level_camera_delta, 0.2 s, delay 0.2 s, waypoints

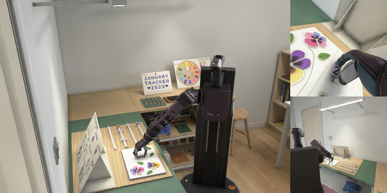R -52 986 1388, 0 100 -5, -96 -2 -26, 31, tips 13 17 105, 20 61 105, 5 61 105, -9 34 53, -18 33 48. Base. Camera 1819, -1 39 92, 100 3 0

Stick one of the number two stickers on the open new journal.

R500501500500501500496t500501500i500499500m500499500r500500500l501500502 B500500500
